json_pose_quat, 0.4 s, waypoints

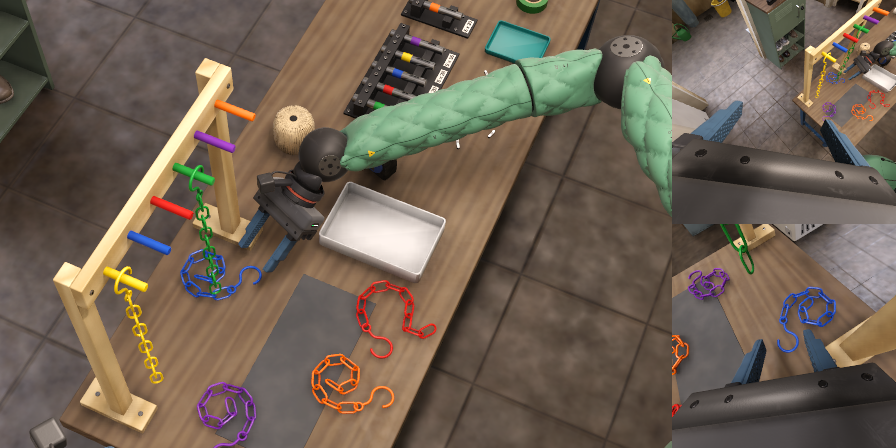R 834 -322 58, 36 64 -68, 87 -49 0, 53. L 795 265 622, 56 -47 -68, -80 -51 -31, 110. Camera 417 520 1665, 17 -50 -85, -95 -32 0
{"right": {"position": [0.834, -0.322, 0.058], "rotation": [0.201, -0.791, -0.464, -0.344], "gripper": 0.053}, "left": {"position": [0.795, 0.265, 0.622], "rotation": [0.054, 0.773, -0.493, 0.395], "gripper": 0.110}}

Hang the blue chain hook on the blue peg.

{"right": {"position": [0.845, -0.305, 0.015], "rotation": [0.207, -0.786, -0.473, -0.340]}, "left": {"position": [0.796, 0.265, 0.621]}}
